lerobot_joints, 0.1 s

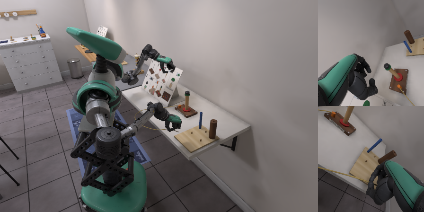R joints 78 78 -80 137 51 -57 42, 431 -187 103, 7 -4 -100, 91 42 4, 0, tips 17 40 107, 19 52 108, 7 44 64, -9 41 57, -21 41 52. L joints 38 45 2 135 57 -93 16, 464 218 291, 30 -7 -95, -88 37 -30, 8, tips 17 -30 106, 18 -63 108, 6 -43 75, -10 -40 66, -21 -39 60. Torso joints 231. Base. Camera 299 -1115 840, 5 85 -52, 100 -8 -4
{"right_j1.pos": 77.6, "right_j2.pos": 77.9, "right_j3.pos": -80.0, "right_j4.pos": 136.8, "right_j5.pos": 51.4, "right_j6.pos": -56.8, "right_j7.pos": 42.2, "right_grip.pos": 0, "right_thumb_x.pos": 17.3, "right_thumb_y.pos": 39.5, "right_thumb_z.pos": 107.1, "right_index_x.pos": 19.0, "right_index_y.pos": 52.2, "right_index_z.pos": 108.3, "right_middle_x.pos": 6.7, "right_middle_y.pos": 43.6, "right_middle_z.pos": 63.8, "right_ring_x.pos": -9.5, "right_ring_y.pos": 40.9, "right_ring_z.pos": 57.1, "right_little_x.pos": -21.3, "right_little_y.pos": 40.9, "right_little_z.pos": 51.7, "left_j1.pos": 38.0, "left_j2.pos": 45.5, "left_j3.pos": 1.8, "left_j4.pos": 135.2, "left_j5.pos": 56.9, "left_j6.pos": -92.9, "left_j7.pos": 16.0, "left_grip.pos": 8, "left_thumb_x.pos": 17.4, "left_thumb_y.pos": -30.1, "left_thumb_z.pos": 106.2, "left_index_x.pos": 17.9, "left_index_y.pos": -62.7, "left_index_z.pos": 107.7, "left_middle_x.pos": 6.3, "left_middle_y.pos": -43.5, "left_middle_z.pos": 74.8, "left_ring_x.pos": -9.8, "left_ring_y.pos": -40.2, "left_ring_z.pos": 65.9, "left_little_x.pos": -20.7, "left_little_y.pos": -39.0, "left_little_z.pos": 59.6, "t1.pos": 230.7, "forward.pos": 0.0, "left.pos": 0.0, "turn_left.pos": 0.0}

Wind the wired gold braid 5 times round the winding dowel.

{"right_j1.pos": 79.1, "right_j2.pos": 90.2, "right_j3.pos": -78.7, "right_j4.pos": 136.5, "right_j5.pos": 65.3, "right_j6.pos": -46.9, "right_j7.pos": 19.9, "right_grip.pos": 0, "right_thumb_x.pos": 18.6, "right_thumb_y.pos": 51.9, "right_thumb_z.pos": 99.2, "right_index_x.pos": 21.4, "right_index_y.pos": 41.2, "right_index_z.pos": 100.7, "right_middle_x.pos": 6.7, "right_middle_y.pos": 44.6, "right_middle_z.pos": 62.7, "right_ring_x.pos": -10.0, "right_ring_y.pos": 41.4, "right_ring_z.pos": 56.8, "right_little_x.pos": -21.0, "right_little_y.pos": 41.0, "right_little_z.pos": 51.5, "left_j1.pos": 40.9, "left_j2.pos": 41.3, "left_j3.pos": -10.3, "left_j4.pos": 136.5, "left_j5.pos": 46.2, "left_j6.pos": -91.8, "left_j7.pos": 22.2, "left_grip.pos": 9, "left_thumb_x.pos": 17.5, "left_thumb_y.pos": -29.7, "left_thumb_z.pos": 106.0, "left_index_x.pos": 18.1, "left_index_y.pos": -61.8, "left_index_z.pos": 107.7, "left_middle_x.pos": 6.3, "left_middle_y.pos": -43.5, "left_middle_z.pos": 73.8, "left_ring_x.pos": -9.9, "left_ring_y.pos": -39.7, "left_ring_z.pos": 66.1, "left_little_x.pos": -21.7, "left_little_y.pos": -39.0, "left_little_z.pos": 59.6, "t1.pos": 230.6, "forward.pos": 0.0, "left.pos": 0.0, "turn_left.pos": 0.0}
